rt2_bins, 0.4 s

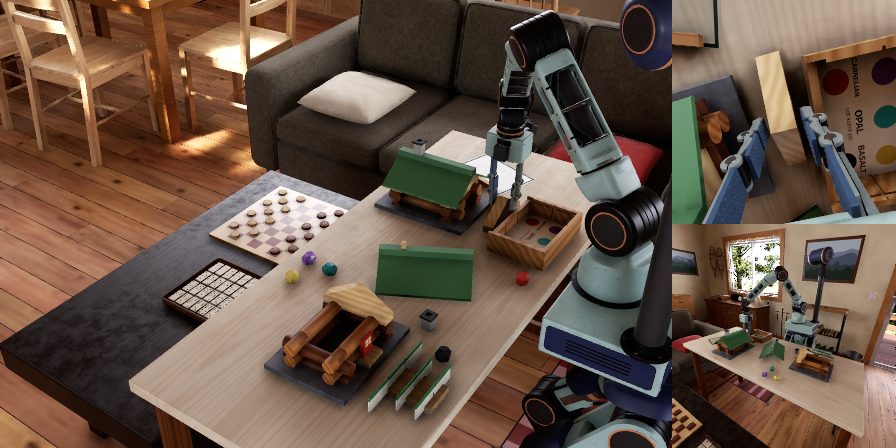R 400 -316 62, 0 0 -100, -100 -1 0, 41. Base. Camera -267 1265 1093, 50 -67 -55, -81 -59 -3

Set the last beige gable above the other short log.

0 128 128 128 128 128 128 222 128 128 128
